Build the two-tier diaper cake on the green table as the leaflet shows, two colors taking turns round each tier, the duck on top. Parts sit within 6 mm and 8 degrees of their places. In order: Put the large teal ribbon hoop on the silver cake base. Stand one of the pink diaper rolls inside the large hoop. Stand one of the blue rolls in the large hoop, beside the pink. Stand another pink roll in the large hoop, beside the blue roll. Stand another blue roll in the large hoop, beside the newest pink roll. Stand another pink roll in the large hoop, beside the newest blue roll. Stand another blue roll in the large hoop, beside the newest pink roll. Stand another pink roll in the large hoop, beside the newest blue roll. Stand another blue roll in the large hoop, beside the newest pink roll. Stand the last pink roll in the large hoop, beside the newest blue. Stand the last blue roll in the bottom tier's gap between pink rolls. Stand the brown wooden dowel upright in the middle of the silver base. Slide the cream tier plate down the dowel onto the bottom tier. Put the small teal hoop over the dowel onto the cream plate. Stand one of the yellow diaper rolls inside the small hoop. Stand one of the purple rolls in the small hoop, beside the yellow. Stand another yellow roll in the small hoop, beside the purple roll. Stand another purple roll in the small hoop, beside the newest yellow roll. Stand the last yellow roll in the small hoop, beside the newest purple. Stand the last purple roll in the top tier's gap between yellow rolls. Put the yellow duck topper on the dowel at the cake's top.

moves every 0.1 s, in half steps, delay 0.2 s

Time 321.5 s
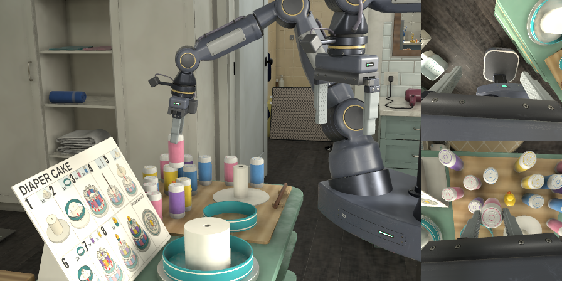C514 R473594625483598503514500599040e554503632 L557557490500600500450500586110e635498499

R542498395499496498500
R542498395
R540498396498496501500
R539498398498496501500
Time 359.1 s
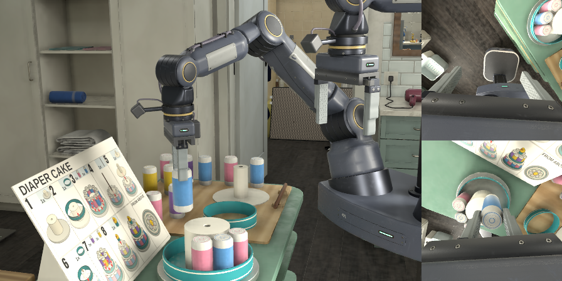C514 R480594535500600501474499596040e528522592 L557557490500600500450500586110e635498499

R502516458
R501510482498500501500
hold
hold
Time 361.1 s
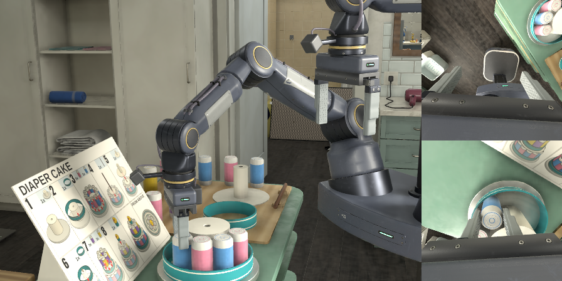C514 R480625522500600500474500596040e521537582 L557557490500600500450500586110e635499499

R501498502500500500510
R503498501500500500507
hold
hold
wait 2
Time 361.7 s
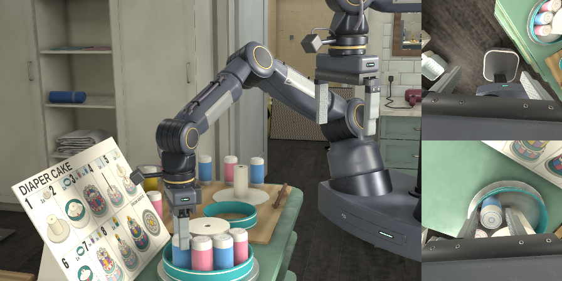C514 R480625522500600500474500596050e521537582 L557557490500600500450500586110e635499499

hold
hold
R501476502
R502452506500500500512
R505440517
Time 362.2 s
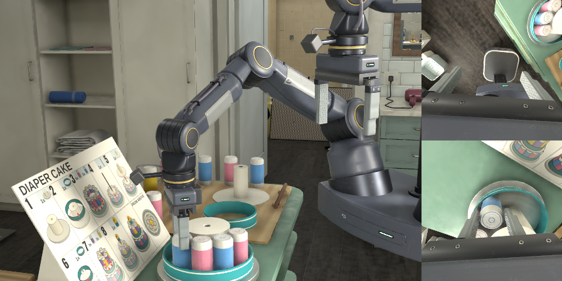C514 R480623522500600500474500596047e522536582 L557557490500600500450500586110e635499499

R509448535500502500500
R513460566500504500500
R518474594500506500500
R519486607500510500500
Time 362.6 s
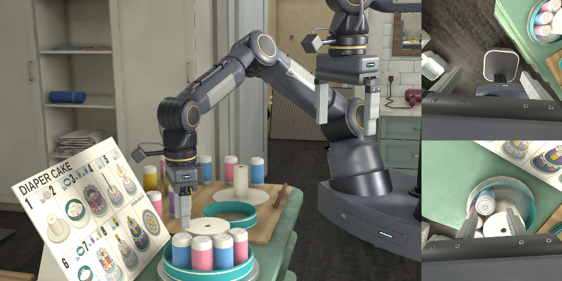C514 R481613529500600500475500597059e525527590 L557557490500600500450500586110e635499499

R521494611500512500500
R521498606500512500500
R522498608500512500500
R523496610502512499500
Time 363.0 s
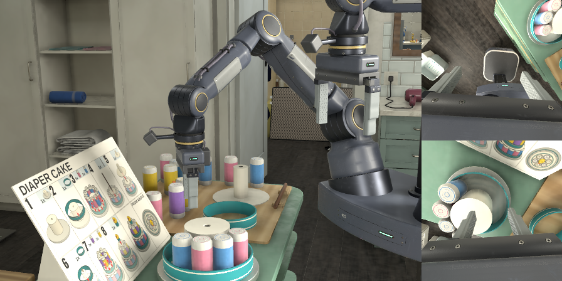C514 R485611552499600500483500598059e531517607 L557557490500600500450500586110e635499499

R523496610502514499500
R521498606500514500500
R522498608500512500500
R523498610501512497500
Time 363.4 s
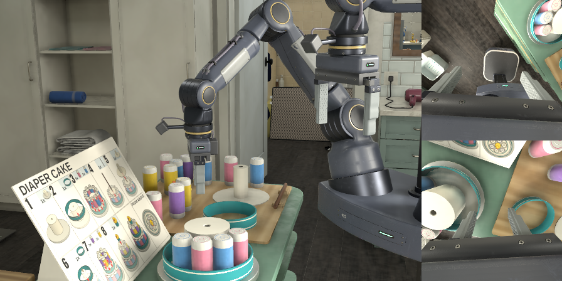C514 R490611575499600500492500600059e539510620 L557557490500600500450500586110e635499499

R522498608501512497500
R521498606500512500500
R521496606500512500500
R522496608500514500500
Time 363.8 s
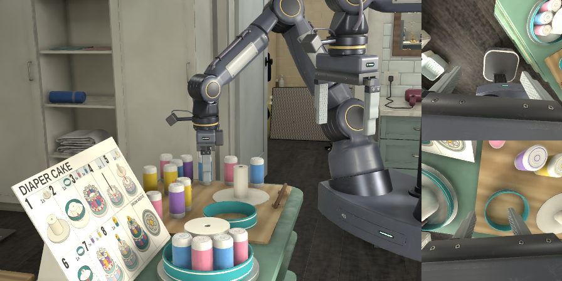C514 R494610599500600500501500600059e549505631 L557557490500600500450500586110e635499499

R522498608502514499500
R521498604502512499500
R521496606500512500500
R522496608500512500500
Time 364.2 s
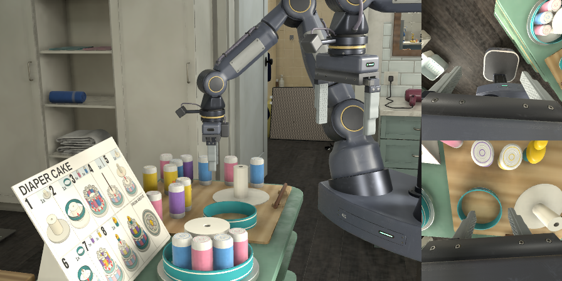C514 R498610622500600500511500599059e558503637 L557557490500600500450500586110e635499499

R524498607502512499500
R522498608503512501500
R521498606501512502500
R521498606500512500500
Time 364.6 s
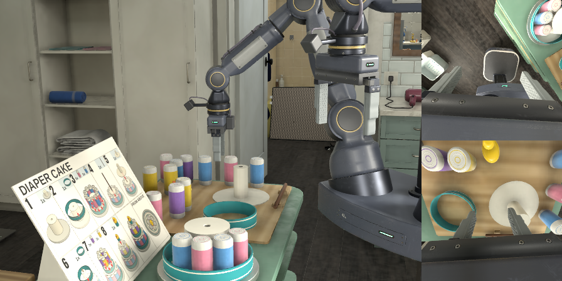C514 R503610645500600500520500598059e563502639 L557557490500600500450500586110e635499499

R522498608502514499500
R522498608502512499500
R523498605500510500500
R522504602500510500500
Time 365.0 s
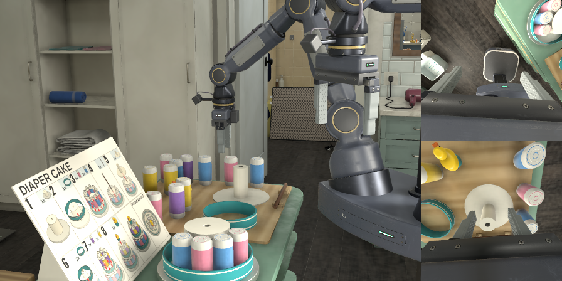C514 R507610668500600500529500596059e562503641 L557557490500600500450500586110e634499499

R519508590
R514514564
R510516539e489512520
R507510517
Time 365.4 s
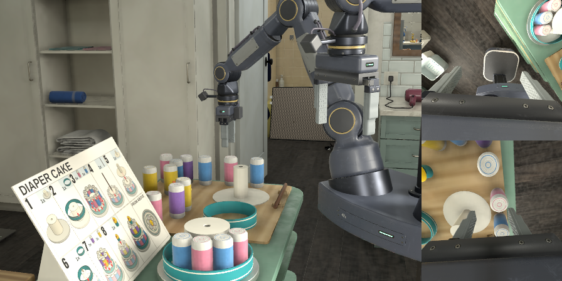C514 R510612687500600499533501594059e557506645 L557557490500600500450500586110e634499499

R504502505501502502500
hold
hold
hold
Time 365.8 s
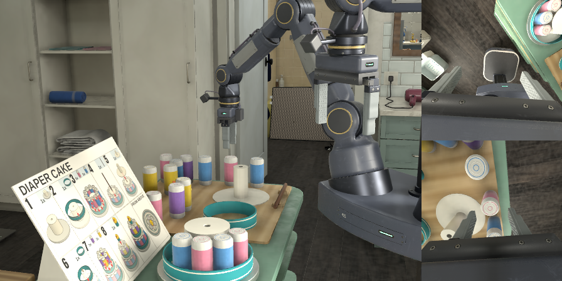C514 R511613689500600500534500594059e557507647 L557557490500600500450500586110e634498499

hold
R503498497
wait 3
R501514497
R500530496
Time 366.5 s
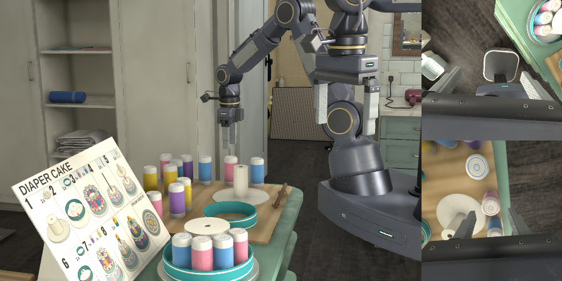C514 R511613689500600500534500594059e557507647 L557557490500600500450500586110e634498499

R502546495
R503552497
R502542499
R503528501
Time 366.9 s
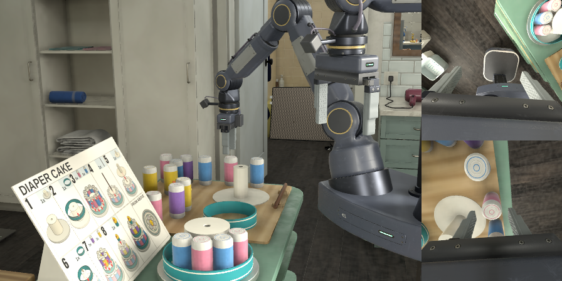C514 R510619688500600500534500594059e554509648 L557557490500600500450500586110e634498499

R503514501
R504504498
hold
R502496499500500500475
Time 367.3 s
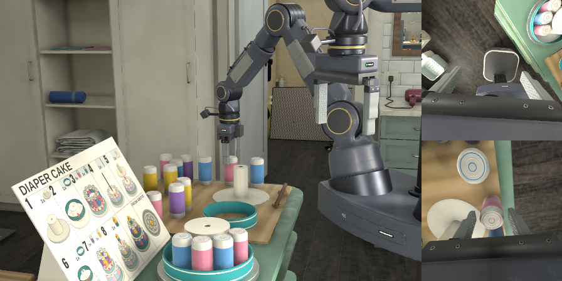C514 R510627688500600500534500594059e550512650 L557557490500600500450500586110e634498499

hold
hold
hold
hold
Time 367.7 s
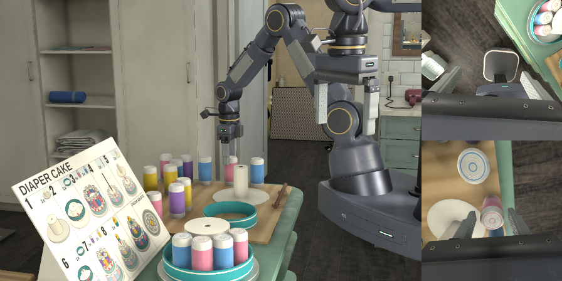C514 R510627688500600500534500594059e550512650 L557557490500600500450500586110e634498499

hold
hold
hold
R504478498500500500492
